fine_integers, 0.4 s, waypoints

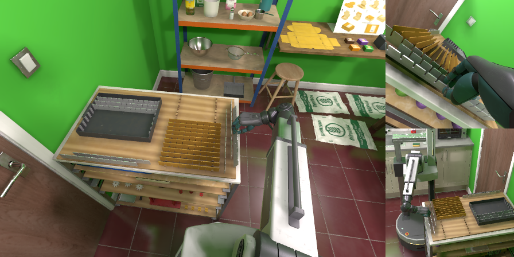R 590 67 927, -3 37 -93, -6 93 38, 7, tips 15 36 122, 23 59 122, 6 58 123, -8 31 78, -18 32 70. Base. Head 10 53. Camera 26 184 1669, 59 11 -80, 18 -98 0
59001,6704,92694,931,-30668,-5976,713,1488,3646,12176,2349,5888,12188,614,5830,12279,-848,3121,7809,-1810,3217,7019,0,0,0,1819,9334

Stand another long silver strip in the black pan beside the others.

59003,6793,92566,941,-31089,-3888,708,1503,3712,12203,2430,5880,12212,613,5819,12288,-850,3111,7753,-1778,3241,7109,4,-23,0,1819,9334
